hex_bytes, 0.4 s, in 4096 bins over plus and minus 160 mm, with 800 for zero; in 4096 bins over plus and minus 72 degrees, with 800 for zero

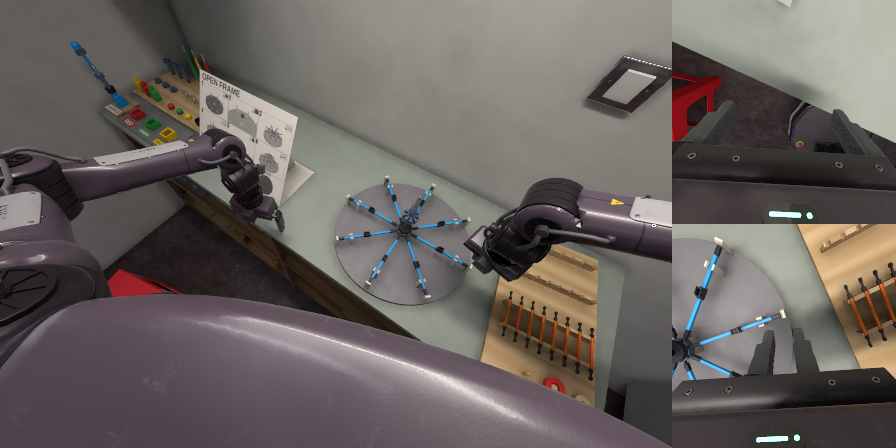R 350 566 230, 25 94 22, 64 0 -77, 20. L -220 656 386, 0 100 0, 96 0 -26, 110. Base. Camera 1484, 0 86 50, 100 0 0

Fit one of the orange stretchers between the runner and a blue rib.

796C0AA1689C8E46B9D067FD80D7F9800800800000800800800
